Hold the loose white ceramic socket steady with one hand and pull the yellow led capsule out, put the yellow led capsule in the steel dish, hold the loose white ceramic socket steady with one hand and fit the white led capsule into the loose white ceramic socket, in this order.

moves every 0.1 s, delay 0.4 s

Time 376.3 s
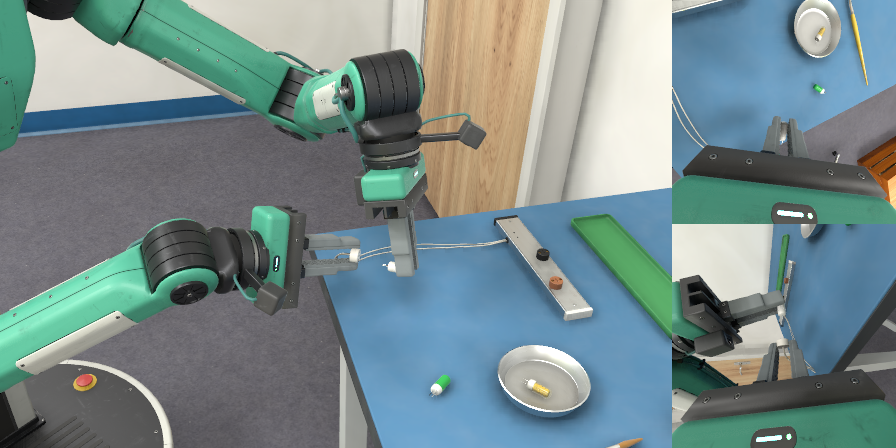C533 R500626432586526543490593464016e368647394 L516627424516594470470476408011e481617519

hold
hold
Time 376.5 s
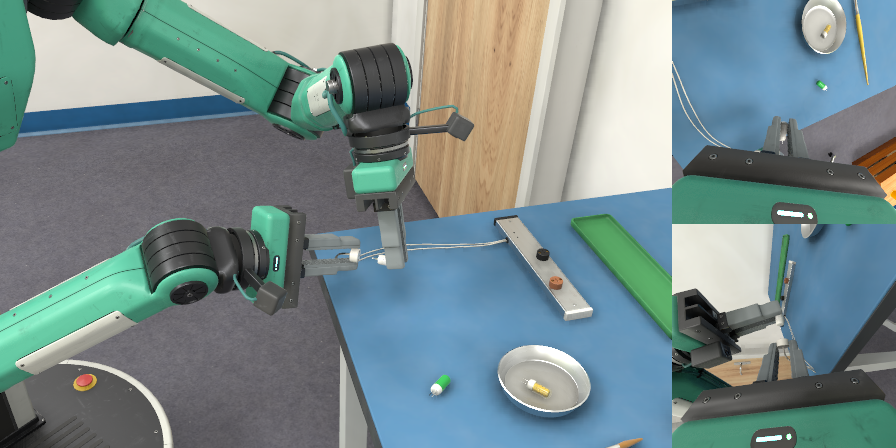C533 R500625431586526543490593464016e368647394 L513626426517594470473475407011e480618521

L497499501501500499500
L495500501
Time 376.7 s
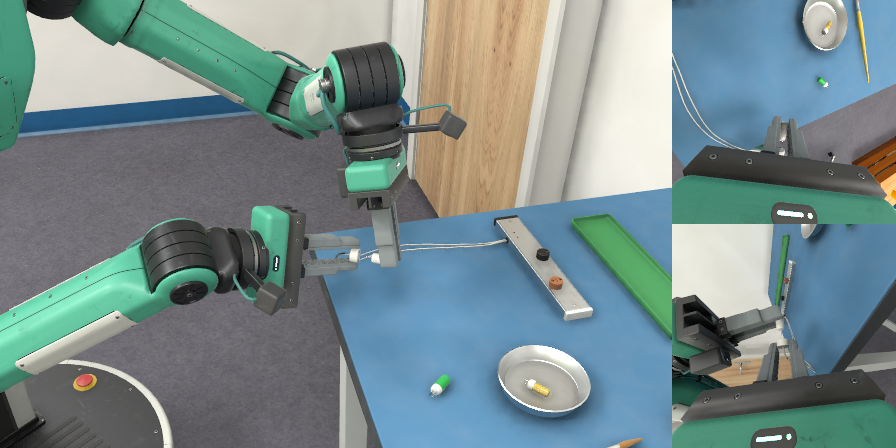C533 R500625431586526543490593464016e368647394 L512626426517594470473475407011e480618521

L495499501501501499500
L496499501
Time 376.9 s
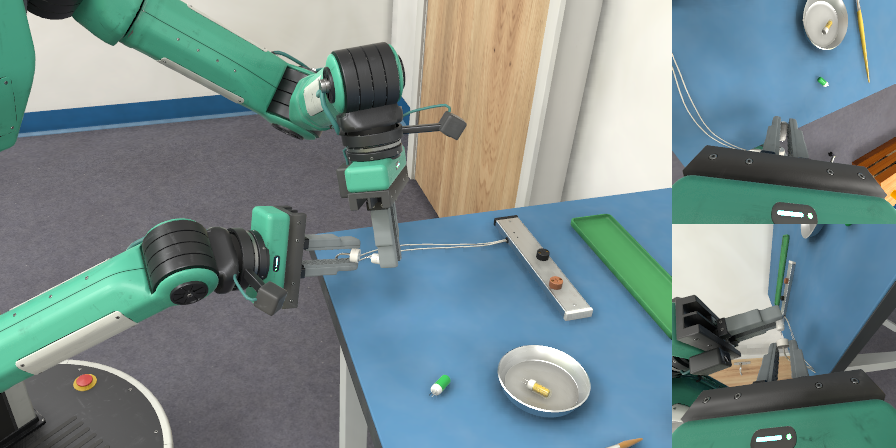C533 R500625431586526543490593464016e368647394 L512626426517594470473475407011e480618521

L496499500
L496499500
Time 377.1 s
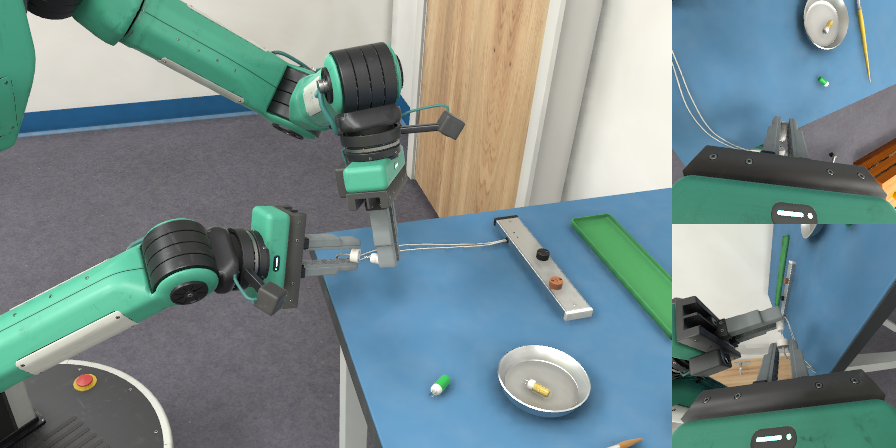C533 R500625431586526543490593464016e368647394 L511626426518594471473476407011e480618521

L496498501
L495498501
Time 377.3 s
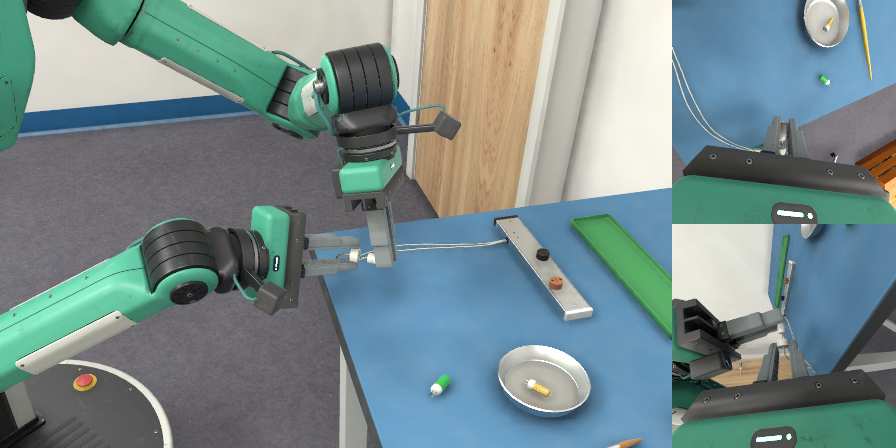C533 R500625431586526543490593464016e368647394 L511626427518594471472477407011e480618521

L495499501
L494499501
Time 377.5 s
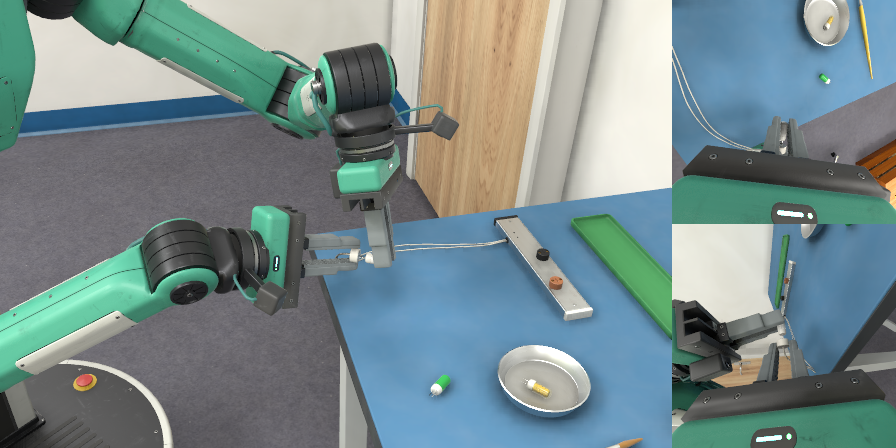C533 R500625431586526543490593464016e368647394 L510626427518594471472477407011e480618522

L493498502
L492498502e502495505
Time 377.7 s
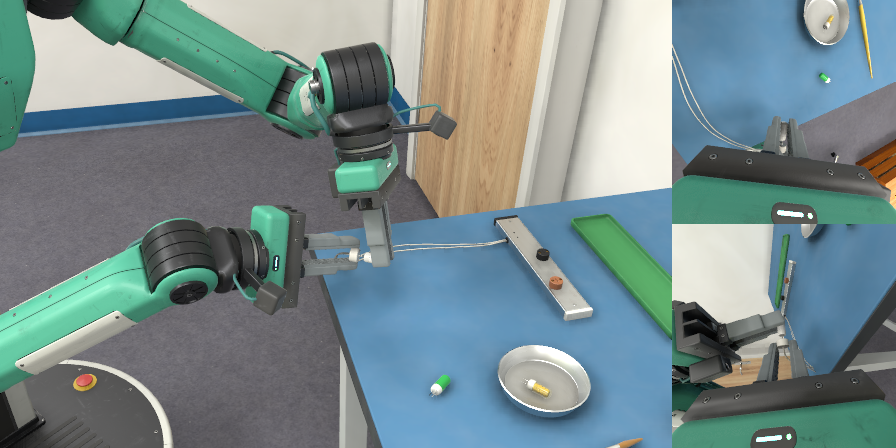C533 R500625432586526543491593464016e368647394 L510626427518594471472477407011e480618522

L492499501e504491506
L491499501e504492505
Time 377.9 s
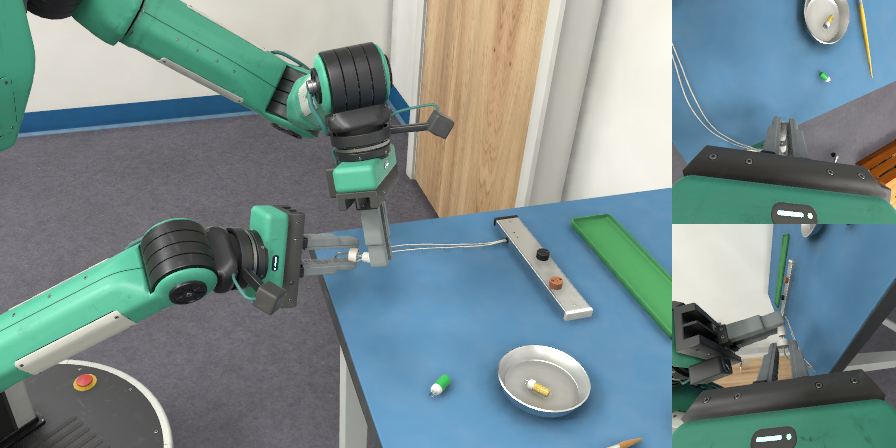C533 R500625432586526543490593464016e367647394 L509626427518594471472477407011e480618522

L492499502
L493499502
